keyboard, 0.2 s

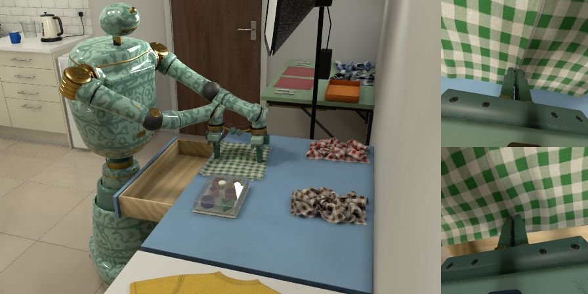R -33 843 1703, 1 100 0, -25 0 -97, 4. L 154 843 1655, 6 100 -2, 26 0 97, 5. Base. Camera 1638, -1 43 90, 100 2 0

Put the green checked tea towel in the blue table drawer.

R> x4 L> x5
